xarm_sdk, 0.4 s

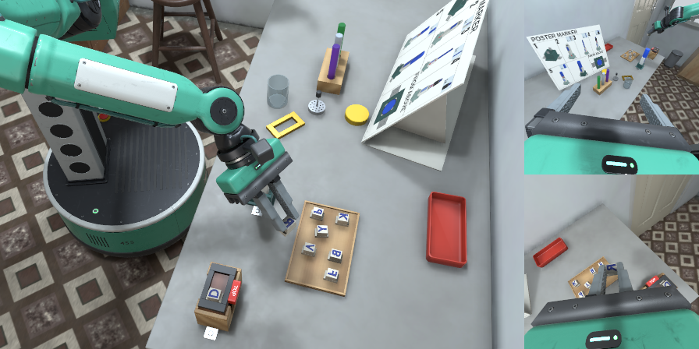R 450 -718 226, 46 -52 -72, -75 -66 -1, 20. L 550 97 365, 22 -87 -45, -97 -23 -4, 110. Base. Camera 361 -1108 931, 7 56 -83, 99 -11 1
right.set_servo_cartesian([449.6, -717.6, 226.0, -179.2, -44.1, -49.4])
right.set_gripper_position(153)
left.set_servo_cartesian([550.2, 96.6, 364.8, -175.0, -63.3, -81.4])
left.set_gripper_position(850)
base.move(0.0, 0.0, 0.0)

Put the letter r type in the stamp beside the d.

right.set_servo_cartesian([417.0, -728.9, 233.7, -179.2, -44.0, -67.3])
right.set_gripper_position(68)
left.set_servo_cartesian([550.3, 96.8, 364.9, -174.8, -63.3, -81.5])
